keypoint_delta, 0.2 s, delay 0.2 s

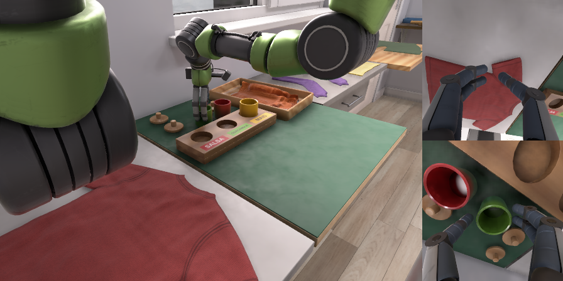R -34 337 775, 0 100 0, -13 0 -99, 68, tips 0 -43 146, 12 42 146, -12 42 147. L -321 251 489, 0 100 0, 55 0 84, 19, tips 0 19 145, 12 -17 146, -12 -17 147. Base. Camera 1173, -1 50 87, 100 3 0

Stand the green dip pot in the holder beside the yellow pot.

R500500500497500476503500524t500511500i500490500m500490500 L500500500t500500500i500500500m500499500 B500500500
